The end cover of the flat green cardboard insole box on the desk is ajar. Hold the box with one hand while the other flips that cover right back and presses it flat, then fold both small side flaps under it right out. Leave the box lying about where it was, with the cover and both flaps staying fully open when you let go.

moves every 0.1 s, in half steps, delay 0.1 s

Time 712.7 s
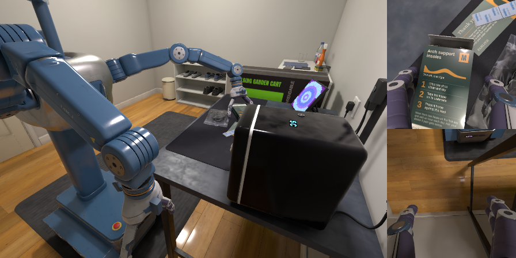C529 R473604311500600500549500587126t500425646i512574647m488574647e407509348 L568608482518591464402512482124t500571646i512430647m488430647e477531499

Lt500496500i500504500m500504500
Li500504500m500504500
Lt500497500i500504500m500504500
Lt500497500i500504500m500504500
Lt500497500i500504500m500504500
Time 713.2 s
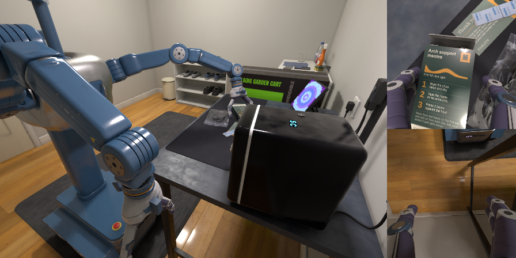C529 R473604311500600500549500587126t500425646i512574647m488574647e407509348 L568608482518591464402512482112t500566646i512437647m488437647e477531498

Lt500497500i500504500m500504500
Rt500504500i500507497m500497499 Lt500497500i500504500m500504500
Rt500501499i500519490m500490502 Lt500497500i500504500m500504500
Rt500502500i500524486m500475506 Lt500502500i500504500m500504500
Rt500505501i500522485m500474505 Li500504500m500504500
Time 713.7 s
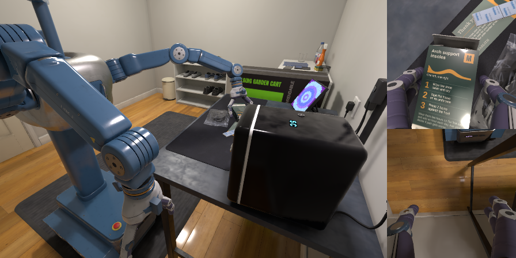C529 R473604311500600500549500587126t500428646i512581644m488569647e407509348 L568608482518591464402512482101t500561646i512443647m488442647e477531498

Rt500506501i500514489m500479502 Li500504500m500504500
Rt500505500i500507494m500487499 Li500504500m500504500
Rt500505500m500491498 Li500504500m500504500
Rt500506500m500491498 Li500504500m500505500
Rt500507500m500491497 Li500504500m500505500
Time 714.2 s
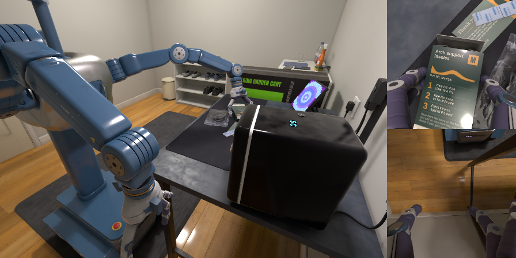C529 R473604311500600500549500587121t500434646i512603628m488540650e407509348 L568608482518591464402512482098t500564646i512448647m488448647e477531498

Rt500507500m500492497 Li500505500m500505500
Rt500507500 Li500505500m500505500
Rt500507500 Li500505500m500505500
Rt500507499 Li500505500m500505500
Rt500507499 Li500505500m500505500
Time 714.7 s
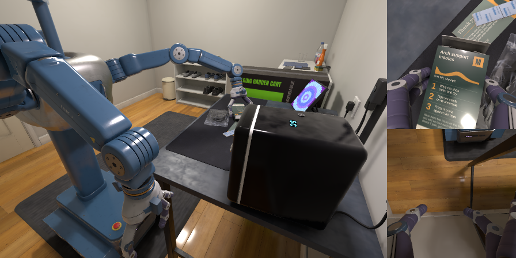C529 R473604311500600500549500587105t500445646i512604628m488530647e407509348 L568608482518591464402512482092t500564646i512455647m488455647e477531498

Li500505500m500505500
R494502503 Li500505500m500499500
Li500505500
Rt500499500 Lt500497500i500501500m500501500
Lt500486501i500503500m500504500
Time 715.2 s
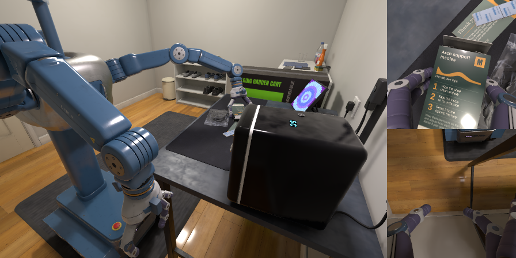C529 R473605311500600500549500587098t500452645i512604628m488530647e407509348 L568608482518591464402512482089t500565646i512461647m488456647e477531498

Lt500481500i500507499m500508499
Rt500499500 Lt500480500i500510498m500511499
Lm500511499
Li500511499
R494498506503502499500 L485490503
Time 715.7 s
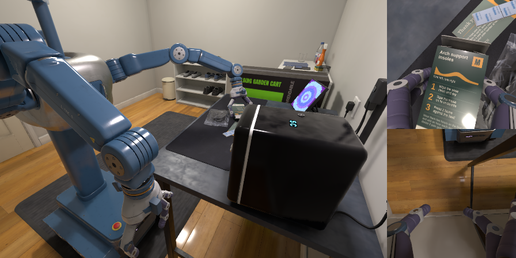C529 R473605311500600500549500587099t500451645i512604628m488530647e407509348 L568608482518591464402512482084t500558645i512459646m488456647e477531498

R491492513506508501500 L483478502
R488482523512516504500 L480458503
R485474533518522505500 L475436505
R484468539522528505500 L462426491500502500500
R482466538522530505500 L445430471500508500500
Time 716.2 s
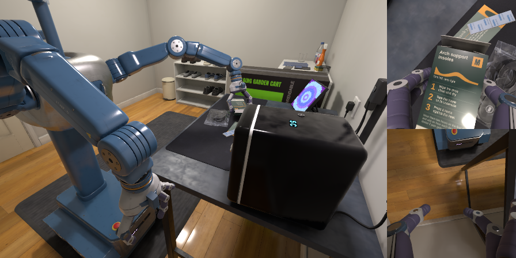C529 R472600317498599511560493580099t500451645i512604628m488530647e406507348 L566598481519591463402513482084t500558645i512459647m488456647e475524501

R481466540524530506500 L433444451500510500500
R483468541524530506500 L425466440502510501500
R486470540524530506500 L425482433502510501500
R486470540524530506500 L425490429501512503500
R483470541524528506500 L426496427499512502500
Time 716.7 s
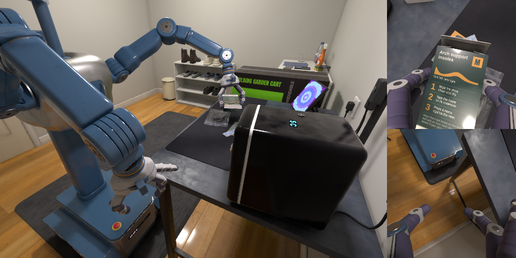C529 R468591327498595532580482557099t500451645i512604628m488530647e402503348 L549587465516591462401514492084t500558645i512459647m488456647e464506508

R482470543526528507500 L424500426500512500500
R486470544526530507500 L422500425500512500500
R486474544523530508500 L426500427499512502500
R487476545523530508500 L428500426499512502500
R487476545524528506500 L428502426499512502500
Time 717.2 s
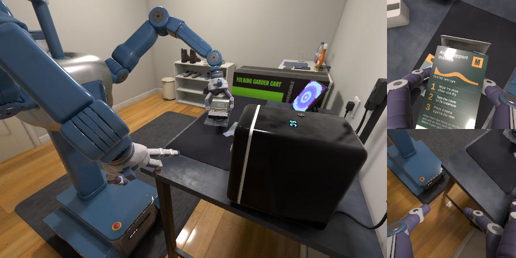C529 R465583339504586551593478529099t500451645i512604628m488530647e397497348 L531587444511591461401513503084t500558645i512459647m488456647e458496503

R487478545524528506500 L428502426497512501500
R489480546524530506500 L426500425497512501500
R490482549524530506500 L427500423497512501500
R492482550524530506500 L428500421497512501500
R492484550524528506500 L430500422498512499500
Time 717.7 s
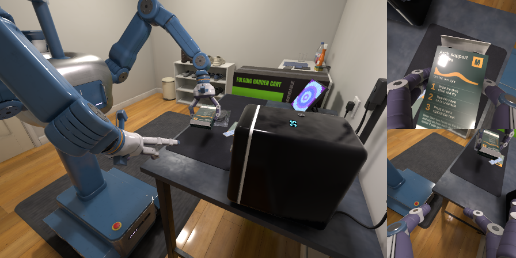C529 R464577352516573566598481498099t500451645i512604628m488530647e392491349 L512587423507591460402513514084t500558645i512459647m488456647e451485486

R493486553524530506500 L427500421497512501500
R493486553524530506500 L427500421497512501500
R493488553524530506500 L428500419497514501500
R494488551524528506500 L432498423497514501500
R493488553524528506500 L436500428497512501500
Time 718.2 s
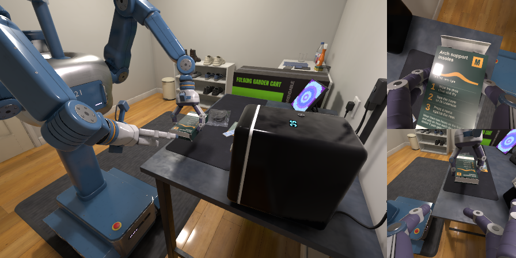C529 R463573365531559574594490468099t500451645i512604628m488530647e387486353 L494587403503592460404513524084t500558645i512459647m488456647e437479459

R494490546520526504500 L448500441495510502500
R495492536516520504500 L458500455495508502500
R497494523510510503500 L474500473497506501500
L487500486
hold
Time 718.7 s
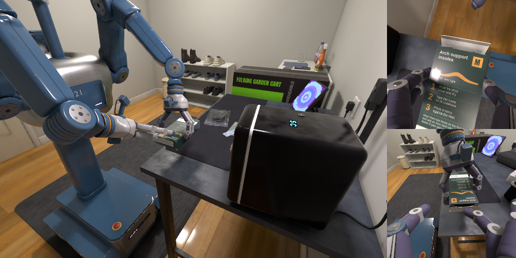C529 R462571374542550575587500451099t500451645i512604628m488530647e386482359 L484587391500591460405513530084t500558645i512459647m488456647e424481442

hold
hold
hold
hold
L494502499
hold
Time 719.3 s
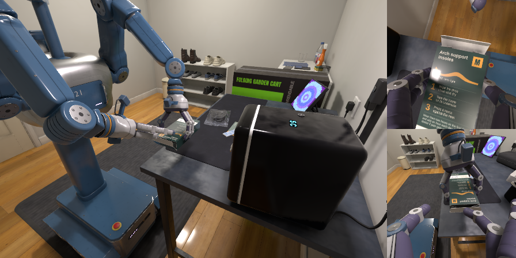C529 R463571374542550576587500452099t500451645i512604628m488530647e386482359 L484587391500591459406513530084t500558645i512459647m488456647e424481442

hold
hold
R511514517
R523526533
R526528541499500497500 L495502502
R521524538
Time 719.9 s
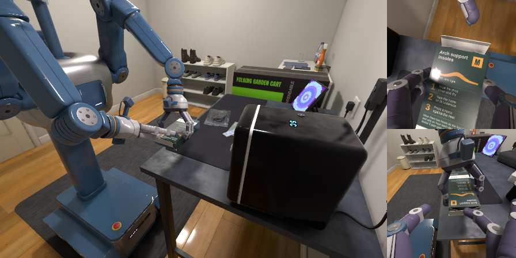C529 R465573377542550576587500452099t500451645i512604628m488530647e390484363 L484587391500591459406513530084t500558645i512459647m488456647e424481442

R510522528
R502520517
R497516501
R492512489
R486514484
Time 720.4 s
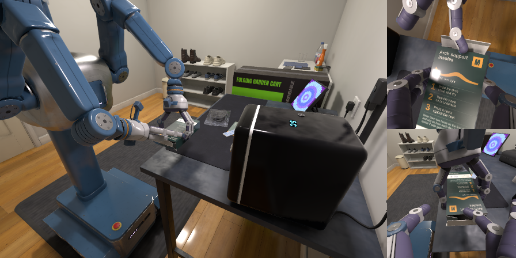C529 R469579383543550576587499451099t500451645i512604628m488530647e396487369 L484587391500591459406513530084t500558645i512459647m488456647e424481442

R484520483m500499500
R488524485
R491526486
R490526488505500498500
R489524487510500494500
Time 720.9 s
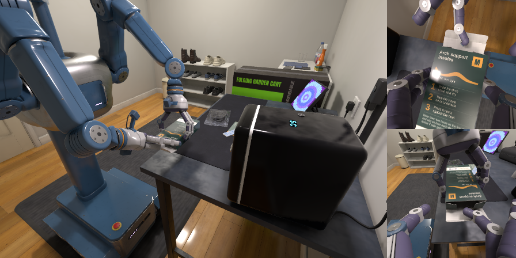C529 R466584378543549576587499451099t500451645i512604628m488529647e396489360 L484587391500591459406513530084t500558645i512459647m488456647e424481442

R488522485513500493500
R488520485513500493500
R491514491510500494500
R495506497507500495500
R496502500
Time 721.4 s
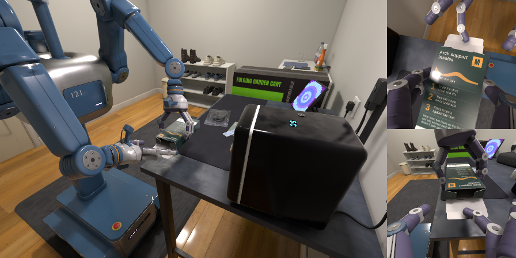C529 R464589374545539580587499451099t500451645i512604628m488529647e397496349 L484587391500591459406513530084t500558645i512459647m488456647e424481442

Rm500501499
hold
hold
hold
R502496505515500492500
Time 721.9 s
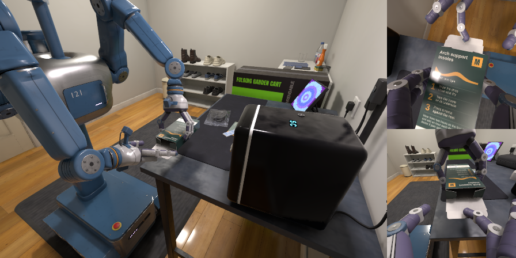C529 R464589374545537581587499451099t500451645i512604628m488530646e397497348 L484587391500591459406513530084t500558645i512459647m488456647e424481442

R504492509530498486500m500500501
R506494514533498485500
R509496521525500486500
R511498531516502491500m500499500
R510498537510500494500
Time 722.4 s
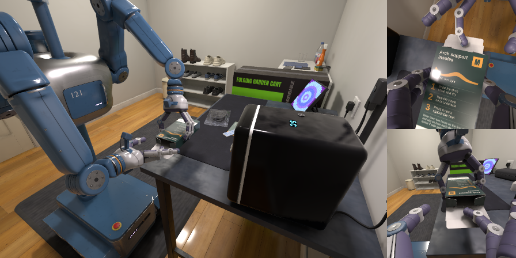C529 R466587377547516587588500452099t500451645i512604628m488530647e402505345 L484587390500591459406513530084t500558645i512459647m488456647e424481442

R505500537
R501500532
R492500523
R483500516
R477500506
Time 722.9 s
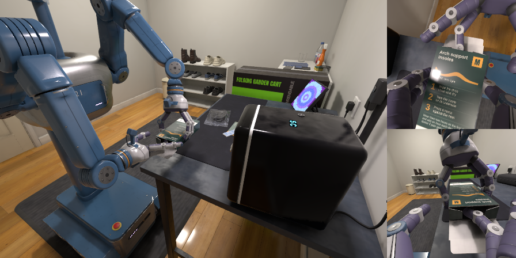C529 R467586385547511587588500452099t500451645i512604628m488530647e407506353 L484587391500591459406513530084t500558645i512459647m488456647e424481442

R474502498
R476502490
R473502486
R472502490
R472502497
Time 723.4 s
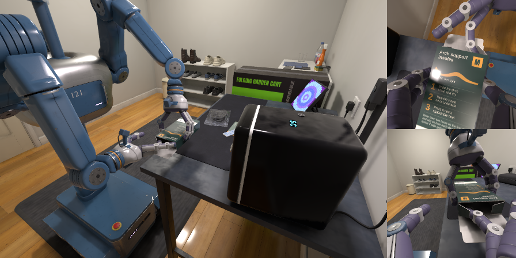C529 R461586384548511587588500452099t500451645i512604628m488530647e404505349 L484587391500591459406513530084t500558645i512459647m488456647e424481442

R473500504
R473500508
R477502510
R481502510
R487500507
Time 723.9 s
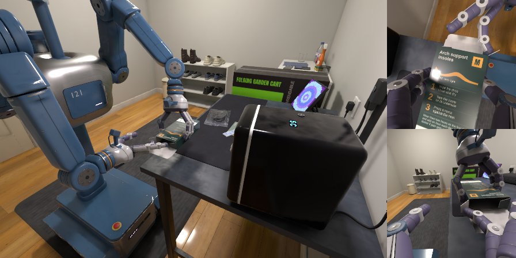C529 R455587384548511587588500452099t500451645i512604628m488530647e401503346 L484587391500591459406513530084t500558645i512459647m488456647e424481442

R493500505500500500500
Rm500498500
Rm500496500
R500502500t500496500i500473516m500515500
R510498485496502500500t500502500i500458519
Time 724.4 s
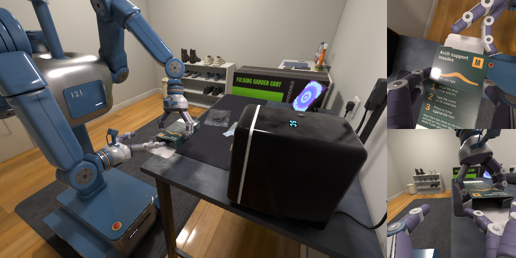C529 R454586385548511587588500452100t500451645i512604628m488531647e401503346 L484587391499591459406513531084t500558645i512459647m488456647e424481442

R526494468492504503500i500464514
R548496455t500503500i500478504
R571498447i500486501
R582502448t500501500i500487500
R582504455t500497500i500487500
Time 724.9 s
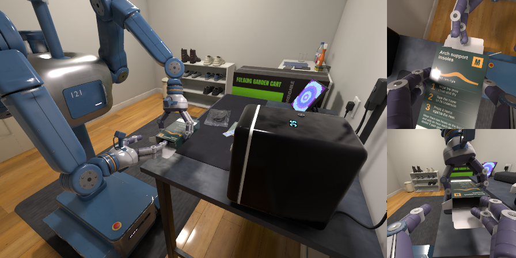C529 R464586376549515586587499451084t500452645i512560646m488545647e401504344 L483587391500591459406513530084t500558645i512459647m488456647e424481442

R572510475t500499500i500494500
R559516491t500501500i500494500
R545514508t500501500i500497500m500498500
R534510520t500510500i500491500m500491500
R525506525t500503500i500496500m500497500
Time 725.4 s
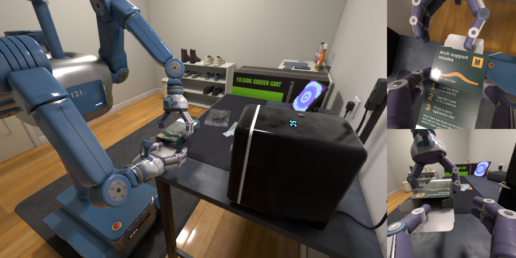C529 R482588370549515586587500451078t500452645i512547646m488545647e408514345 L484587391500591459406513530084t500558645i512459647m488456647e423481442

R523502521t500499500i500501500m500503500
R520500508t500497500i500503500
R517500498t500498500
R509500487
R502500479
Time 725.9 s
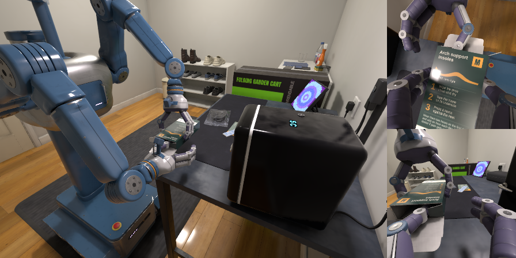C529 R489589373549515586587499451075t500454646i512545646m488545647e412517349 L484587391500591459406513530084t500558645i512459647m488456647e424481442

R498500474
R497500476
R500500475
R505500478
R510500481
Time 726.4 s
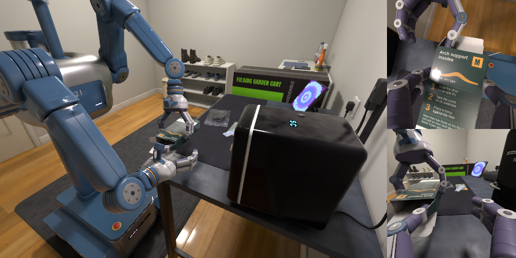C529 R490589366549515586587499450076t500453646i512545646m488546647e411520345 L484587391500591459406513530084t500558645i512459647m488456647e424481442

R514500487
R516500491
R513500493
R505500498
hold
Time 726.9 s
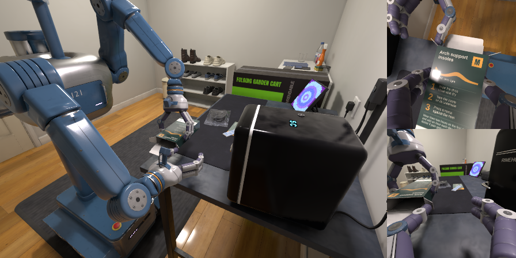C529 R495589362549515586587499451076t500453646i512545646m488546647e411524343 L484587391500591459406513530084t500558645i512459647m488456647e424481442

R496500503
hold
R496500500t500494500i500506500m500506500 L496500503
R487498491t500480499i500518500m500518500 L508502515
R475494478t500471499i500524501m500524500 L523502533
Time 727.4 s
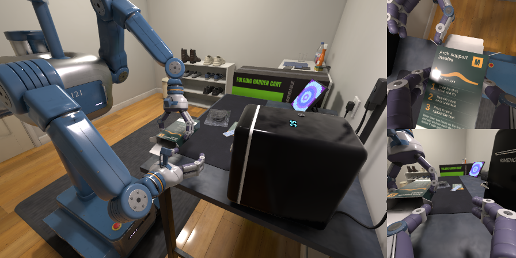C529 R495589362549515586587499450082t500450646i512549647m488549647e411524343 L484587391500591459406513530084t500558645i512459647m488456647e424481442

R464490465t500478499m500518500 L545500560498494499500
R457488457i500513499m500512499 L564500581498486499500
R454486453t500498500 L572502590500482500500
R456488454 L572502590500480500500
R460488456m500501500 L572502590501480498500
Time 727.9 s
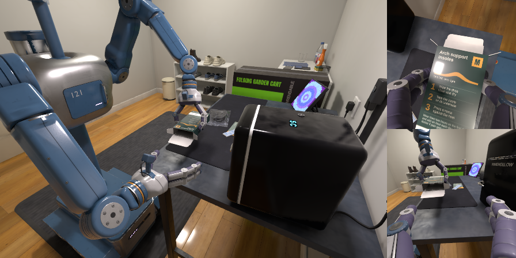C529 R486586351549515586587499450126t500424645i512574646m488573646e405521336 L499587409503590457403513521084t500558645i512459647m488456647e440480464

R461490462t500501500 L573500593503480499500
R471494473 L572500595503480499500
R481496481 L574500596503478499500
R489498492 L574500596503478499500
L573500597503478499500
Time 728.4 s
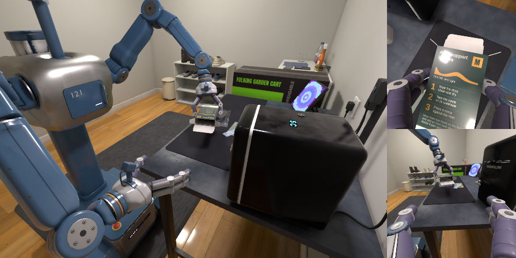C529 R479584343549514586587499450126t500425645i512574646m488574646e399519330 L519587432510590458401512504084t500558645i512459647m488456647e453488493

L572500599503478499500
L570500598503480499500
R497500501 L569498595503480499500
L569498593503480499500
L569498595503478499500
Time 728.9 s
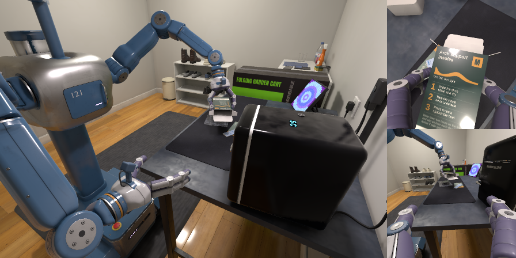C529 R479584343549515586587499450126t500425645i512574646m488574646e399519329 L539587456517590460402512486084t500558645i512459647m488456647e458499510

L569500595501478498500
L569502593501480498500
L570508591501480498500
L570520587503484499500
L565534575503490499500
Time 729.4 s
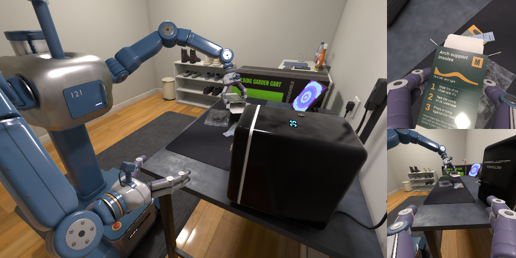C529 R479584343549515586587499450126t500425645i512574646m488574646e399519329 L559589480524590463406512469084t500558645i512459647m488456647e464510512

L548554550501494498500
L528568524
L511562508
L500544500501500498500
L493528501
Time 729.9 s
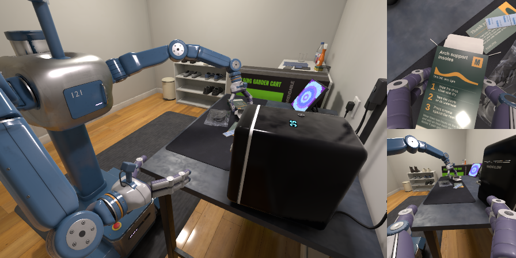C529 R479584343549515586587499450126t500425645i512574646m488574646e399519329 L571603488525590464407512466084t500558645i512459647m488456647e475528503

L489520503
L487514502
L486508501
L486502501
hold
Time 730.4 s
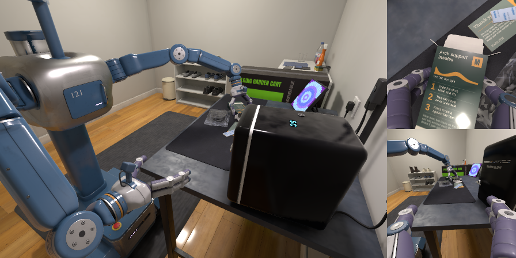C529 R479584343549515586587499450126t500425645i512574646m488574647e399519329 L571608488525590464407513467084t500558645i512459647m488456647e477532502

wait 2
Lt500488501i500509499m500509499
Lt500496501i500503500m500503500
Lt500501500i500499500m500499500
Lt500503500i500497500m500497500
Lt500504499i500495500m500495500
